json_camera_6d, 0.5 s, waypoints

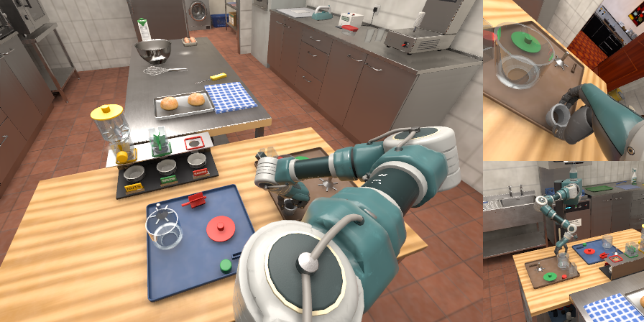R 167 147 771, 0 74 67, 95 -21 23, 41, tips 15 18 124, 23 75 125, 5 74 125, -10 41 57, -21 40 52. Base. Head -71 42. Camera 672, 0 -74 -67
{"arm": {"position": [0.167, 0.147, 0.771], "rotation": [-0.310, -0.638, 0.705, 0.951, -0.206, 0.233], "gripper": 0.041, "thumb": [0.015, 0.018, 0.124], "index": [0.023, 0.075, 0.125], "middle": [0.005, 0.074, 0.125], "ring": [-0.010, 0.041, 0.057], "little": [-0.021, 0.040, 0.052]}, "base": [0.000, 0.000, 0.000], "head": [-1.242, 0.732]}

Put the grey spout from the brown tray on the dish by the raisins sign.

{"arm": {"position": [0.142, 0.106, 0.752], "rotation": [-0.405, -0.617, 0.674, 0.914, -0.266, 0.306], "gripper": 0.026, "thumb": [0.016, 0.047, 0.117], "index": [0.022, 0.059, 0.122], "middle": [0.005, 0.059, 0.120], "ring": [-0.010, 0.041, 0.057], "little": [-0.021, 0.040, 0.052]}, "base": [0.000, 0.000, 0.000], "head": [-1.240, 0.732]}
